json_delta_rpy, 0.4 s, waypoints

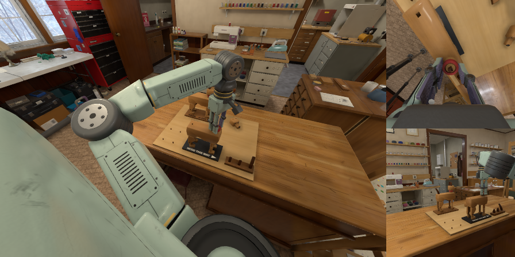R 612 181 200, 0 -1 -100, 94 -33 0, 34. Base. Head 34 45. Camera 224 45 581, 59 39 -71, 56 -83 0

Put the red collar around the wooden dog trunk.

{"arm": {"position": {"x": 0.0, "y": 0.0, "z": -5.0}, "grip": 0.37}, "base": {"forward": 0.0, "left": 0.2, "turn_left": 0.0}}
